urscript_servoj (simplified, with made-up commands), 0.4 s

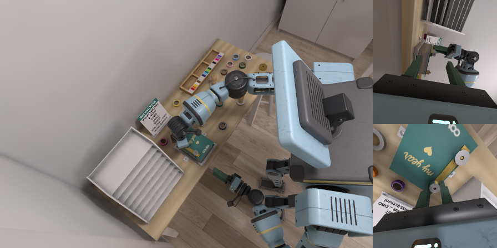R joints 111 2 -97 51 -90 82 -156, 616 -25 81, 1 -1 -100, -43 90 -1, 25. L joints 27 38 -53 123 114 35 -1, 436 88 70, 91 -42 1, 0 2 100, 60. Torso joints 412. Base. Camera 417 404 1224, 16 -42 -89, -98 -18 -9
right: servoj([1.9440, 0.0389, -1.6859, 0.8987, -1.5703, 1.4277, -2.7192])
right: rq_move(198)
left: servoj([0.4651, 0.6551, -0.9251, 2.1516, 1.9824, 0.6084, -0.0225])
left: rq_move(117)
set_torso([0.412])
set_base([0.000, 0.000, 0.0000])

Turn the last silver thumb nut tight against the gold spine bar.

right: servoj([1.9570, 0.0393, -1.7177, 0.9002, -1.5380, 1.4091, -1.8434])
right: rq_move(221)
left: servoj([0.4644, 0.6547, -0.9251, 2.1504, 1.9811, 0.6079, -0.0214])
set_base([0.000, 0.000, -0.0001])
